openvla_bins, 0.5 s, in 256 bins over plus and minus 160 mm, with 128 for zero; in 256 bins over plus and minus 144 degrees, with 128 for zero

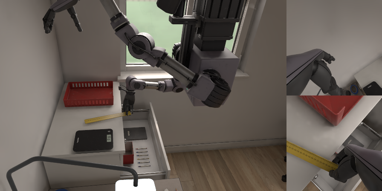R -116 124 1540, 2 95 -32, -29 32 90, 2, tips 15 36 124, 21 54 125, 5 52 125, -11 51 122, -29 52 110. L -311 -263 888, -4 84 54, 99 -4 13, 96, tips 15 12 123, 26 -105 124, 5 -106 125, -16 -106 122, -40 -102 103. Base. Camera 1325, 4 -84 -54

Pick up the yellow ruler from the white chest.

136 101 115 126 125 133 0 131 147 115 127 116 121 128 121 124 129 123 125 128 127 128 128 128 128 128 128 128 255 128 128 128 128 128 128 128 128 128 128 128 128 128 128 128 128 128 128
